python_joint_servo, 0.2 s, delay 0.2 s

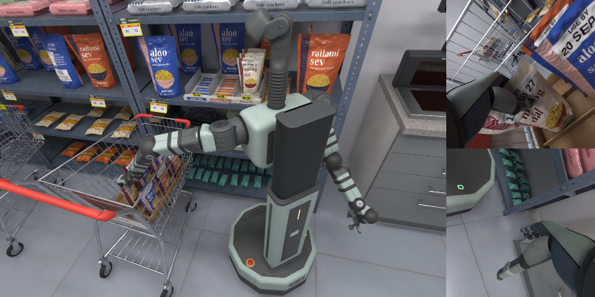R joints -16 12 8 44 17 84 28, -214 -354 448, -19 -13 -97, 94 -30 -15, 81, tips 13 -10 103, 18 89 104, 3 90 105, -11 90 102. L joints 79 64 30 57 -1 17 -27, 450 668 631, 14 12 -98, -67 -72 -19, 6, tips 13 -27 105, 18 -45 106, 4 -46 105, -11 -41 103. Torso joints 639. Base. Camera -583 460 1631, 70 -26 -67, -41 -91 -8
right.servo_j([-0.284, 0.214, 0.145, 0.761, 0.294, 1.468, 0.496])
right.gripper.move(0.081)
right.move_thumb(0.013, -0.010, 0.103)
right.move_index(0.018, 0.089, 0.104)
right.move_middle(0.003, 0.090, 0.105)
right.move_ring(-0.011, 0.090, 0.102)
left.servo_j([1.375, 1.111, 0.527, 0.996, -0.011, 0.290, -0.468])
left.gripper.move(0.006)
left.move_thumb(0.013, -0.027, 0.105)
left.move_index(0.018, -0.045, 0.106)
left.move_middle(0.004, -0.046, 0.105)
left.move_ring(-0.011, -0.041, 0.103)
torso.move(0.639)
base.move(0.000, 0.000, 0.000)

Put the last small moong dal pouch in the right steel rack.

right.servo_j([-0.282, 0.215, 0.145, 0.766, 0.295, 1.472, 0.497])
left.servo_j([1.699, 1.284, 0.511, 1.205, 0.140, 0.328, -0.691])
left.gripper.move(0.000)
left.move_thumb(0.013, -0.031, 0.104)
left.move_index(0.017, -0.043, 0.105)
left.move_middle(0.004, -0.045, 0.105)
left.move_ring(-0.010, -0.039, 0.102)
